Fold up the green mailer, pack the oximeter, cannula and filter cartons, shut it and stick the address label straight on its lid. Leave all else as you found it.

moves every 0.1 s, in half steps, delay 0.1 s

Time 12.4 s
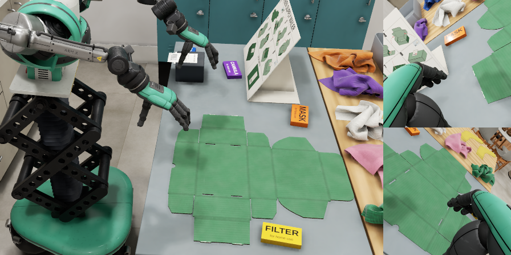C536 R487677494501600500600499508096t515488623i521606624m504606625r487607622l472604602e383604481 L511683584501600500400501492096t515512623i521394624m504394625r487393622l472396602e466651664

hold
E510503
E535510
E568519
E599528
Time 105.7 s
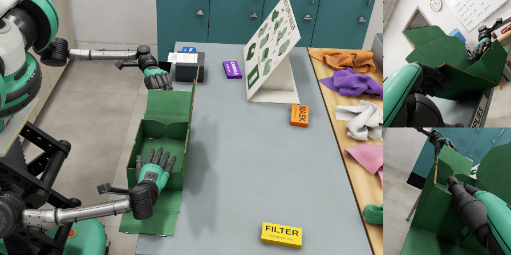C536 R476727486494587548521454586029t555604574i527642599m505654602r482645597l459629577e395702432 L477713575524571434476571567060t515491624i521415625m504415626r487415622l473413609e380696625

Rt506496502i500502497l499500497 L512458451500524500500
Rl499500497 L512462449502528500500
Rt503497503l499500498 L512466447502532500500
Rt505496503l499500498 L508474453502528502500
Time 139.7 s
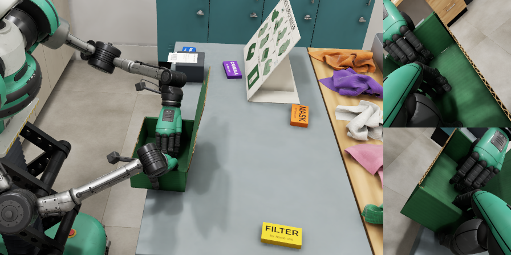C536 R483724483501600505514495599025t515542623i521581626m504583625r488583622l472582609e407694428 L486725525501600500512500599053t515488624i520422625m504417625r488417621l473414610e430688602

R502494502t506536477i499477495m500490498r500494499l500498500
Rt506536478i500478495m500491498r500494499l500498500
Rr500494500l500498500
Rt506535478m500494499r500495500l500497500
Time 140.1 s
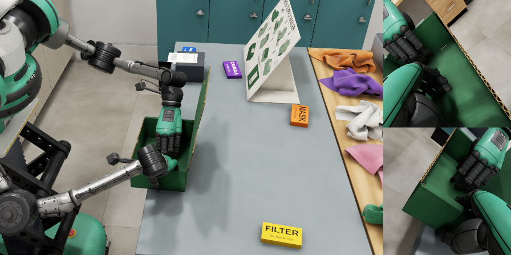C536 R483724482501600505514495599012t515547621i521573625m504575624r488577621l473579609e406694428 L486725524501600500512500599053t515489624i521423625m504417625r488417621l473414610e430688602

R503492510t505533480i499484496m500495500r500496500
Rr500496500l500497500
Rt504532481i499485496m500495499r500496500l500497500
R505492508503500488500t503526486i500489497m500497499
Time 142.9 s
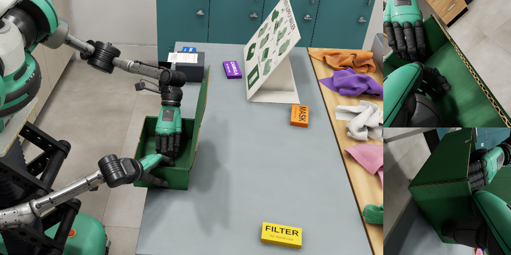C536 R488722481561579505507488599006t513551623i521571625m504573625r488573621l472575609e384699422 L486725525501600500511500599057t514491624i520419626m504417625r488417621l473414610e430688602

hold
R503536492
hold
hold
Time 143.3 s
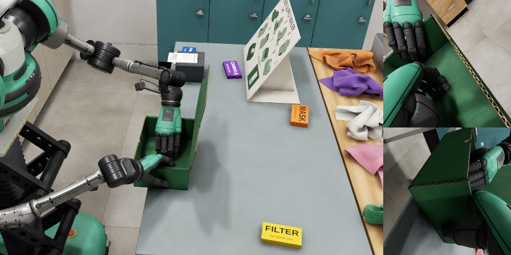C536 R488723481561579505508488599006t513551623i521571625m504573625r488574622l472575609e384699422 L486725525501600500511500599057t514491624i520419626m504417625r488417621l473414610e430688602

R504532494t503510496i500495499 L500506502
R504526494494498500500t504518492i500490498m500496499r500497499 L500486502
R504522496492498501500t505524488i500487497m500494498r500496499l500498500 L502458500498500500500
R504516498492500499500t505524488 L502434498498500498500t501500500i501499499
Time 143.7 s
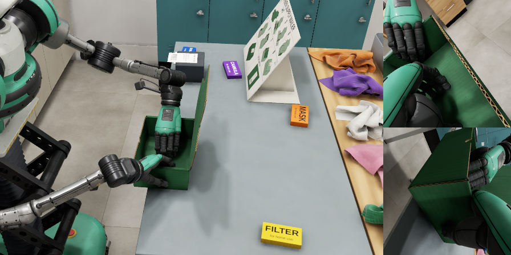C536 R488723481560580504507489599005t513552623i521571625m504573625r488574622l472575609e385699422 L485724525500600500512500599056t514489624i520418626m504417625r488417621l473414610e430688603

R502512498 L502418498
R502508500494500498500l500498500 L504406500
R502504500494500500500i499486497 L502398500i500499500
R502500502 L500402500
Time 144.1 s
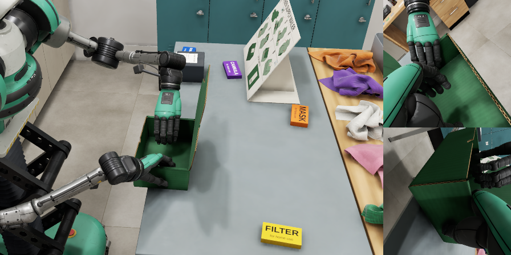C536 R488722481560580502507493599004t513553623i521571625m504572625r488573621l472575609e385699421 L485708525501600499511501599056t515489624i521418625m504417625r488417621l473414610e434684603

R502500502496500498500 L500438500
R500500502498500498500 L500478500
hold
hold
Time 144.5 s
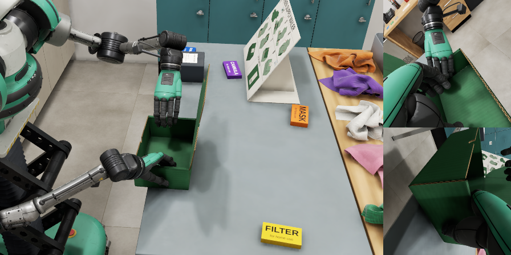C536 R488722481560580500507495600004t513553623i521571625m504572625r488573621l472574609e387698422 L486694525501600499511501599057t515489624i521417625m504417625r488417621l473414610e437679603

hold
hold
L500502500
hold
L500502500
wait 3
B502500500
B507500500
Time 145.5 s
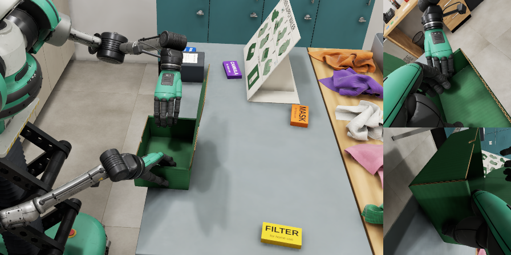C536 R488722481560580500507495600004t513553623i521571625m504572625r488573621l472574609e386698422 L486694525501600499511501599057t515489624i521417625m504417625r488417621l473414610e437679603

B515500500
B523501500
B530501500
R504502500 B534501501
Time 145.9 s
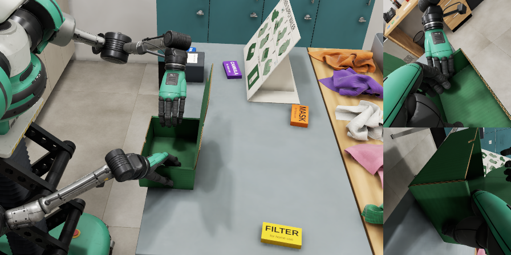C536 R493722481561580500507495600004t513553623i521571625m504572625r488573621l472574609e392698421 L491694525501600499511501599057t515489624i521417625m504417625r488417621l473414610e443679602

B537501501
B537501500
B536500500
Rt503523488l500498500 B533500501
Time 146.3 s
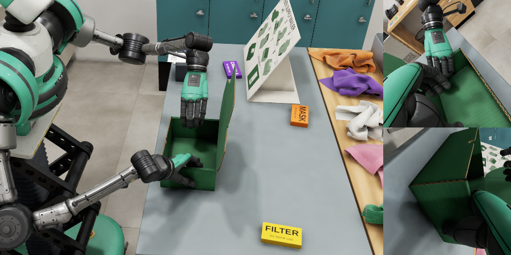C536 R509722480560580500507495600004t514553623i521571625m504572625r488573621l472574609e407698421 L506694524501600499511501599057t515489624i521417625m504417625r488417621l473414610e458679602

B528501501
B521501500
B513500500
B506500500
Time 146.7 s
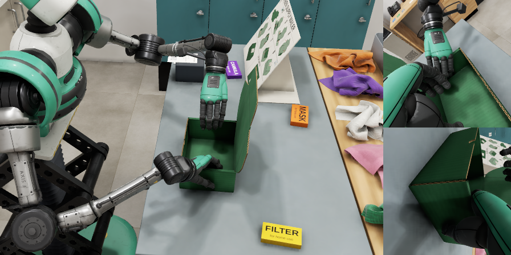C536 R522722480560580500507495600004t513553623i521571625m504572625r488573621l472573609e420698420 L519695524501600499511501599057t515489624i521417625m504417625r488417621l473414610e470679601

hold
hold
hold
hold
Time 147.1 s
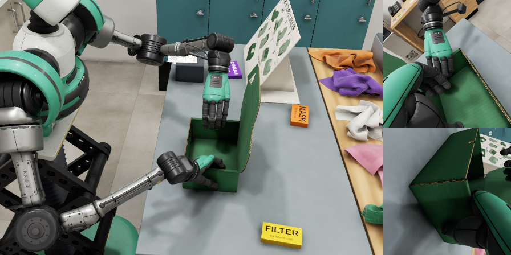C536 R523722480560580500507495600004t513553623i521571625m504572625r488573621l472573609e421698420 L520694523501600499511501599057t515489624i521417625m504417625r488417621l473414610e471679601

hold
R500500500500500500500t501512495i500493499m500497500r500499500l500499500
Rt499500500i500499500m500499500r500499500l500499500
Rt500499500i500501500m500501500r500501500l500501500
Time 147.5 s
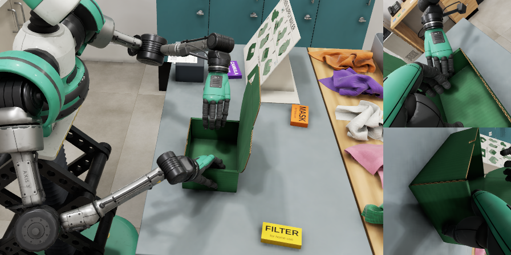C536 R523722480560580500507495600004t513552623i521571625m504572625r488573621l472573609e421698420 L520694523501600499511501599057t515489624i521417625m504417625r488417621l473414610e471679601

Rt500499500i500502500m500502500r500502500l500502500
Rt500499500i500502500m500503500r500503500l500503500
Rt500498499i500503500m500503500r500503500l500504500
Rt500487499i500507500m500506500r500506500l500506500
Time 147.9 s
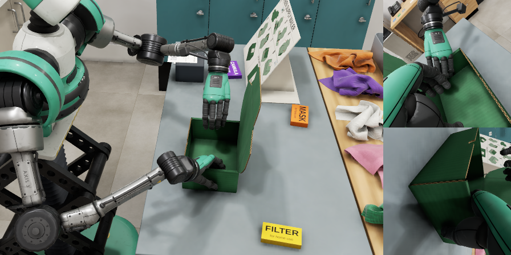C536 R523722480560580500507495600009t513550623i521574625m504574625r487575621l473575609e421698420 L520694523501600499511501599057t515489624i521417625m504417625r488417621l473414610e471679601

Rt501481500i500507500m500504500r500503500l500503500
Rt501479501i500504500m500501500r500501500l500499500
Ri499500500m500497500r500497500l500496500
Rt501493501i500497500m500496500r500496500l500496500
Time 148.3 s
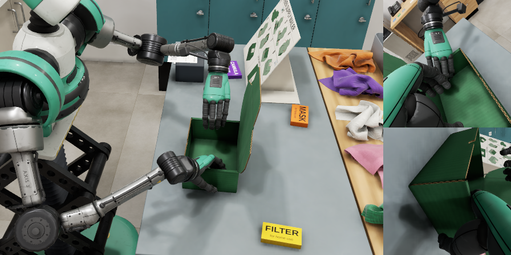C536 R523722480560580500507495600031t514534623i521580625m504579625r487579621l473579609e421698420 L520694524501600499511501599057t515489624i521417625m504417625r488417621l473414610e471679601

R500500500i500496500m500496500r500496500l500496500
Ri500496500m500496500r500496500l500496500
Rm500496500r500496500l500495500
Rm500496500r500495500
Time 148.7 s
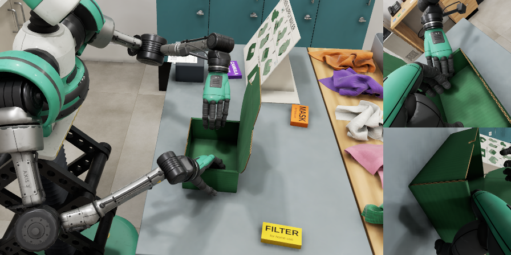C536 R523722480560580500507495600034t515527624i521577625m504574625r487574621l473574609e421698420 L520694524501600499511501599057t515489624i521417625m504417625r488417621l473414610e471679601

Ri500499500m500496500l500497500
Ri500498500l500498500
Ri500497500m501497500
Ri500496500
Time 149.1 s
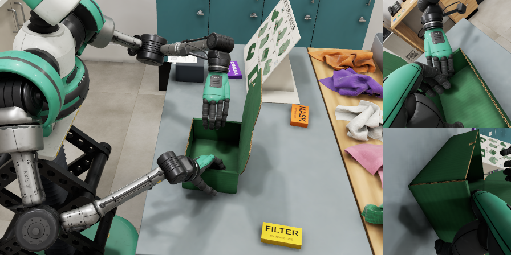C536 R523722480560580500507495600031t515526624i521575625m504570625r487570622l473570609e421698420 L520694524501600499511501599057t515489624i521417625m504417625r488417621l473414610e471679601

Ri500495500r500499500
Ri500495500
hold
Ri500497500
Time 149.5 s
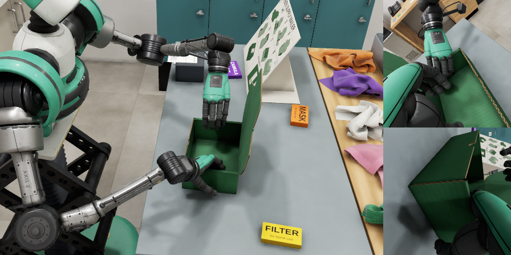C536 R523722480560580500507495600028t515527624i521570626m504569625r487569622l473570609e421698420 L520694524501600499511501599057t515489624i521417625m504417625r488417621l473414610e471679601

Rr500499500
hold
Ri500498499m500501500
hold
